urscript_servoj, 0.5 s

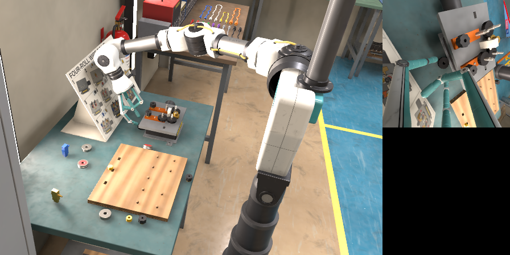R joints 83 31 -110 42 -78 99 54, 554 -323 46, -48 -11 -87, -64 72 26, 61, tips 0 -33 199, -38 -22 122, -29 17 200. Torso joints 431. Camera 86 879 918, 17 -80 -57, -95 -29 12
servoj([1.4563, 0.5461, -1.9115, 0.7304, -1.3661, 1.7356, 0.9491])
rq_move(167)
set_thumb([0.000, -0.033, 0.199])
set_index([-0.038, -0.022, 0.122])
set_middle([-0.029, 0.017, 0.200])
set_torso([0.431])

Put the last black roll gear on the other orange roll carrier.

servoj([1.4796, 0.6896, -1.9023, 1.0260, -1.4279, 1.5816, 1.0538])
rq_move(166)
set_middle([-0.028, 0.016, 0.200])
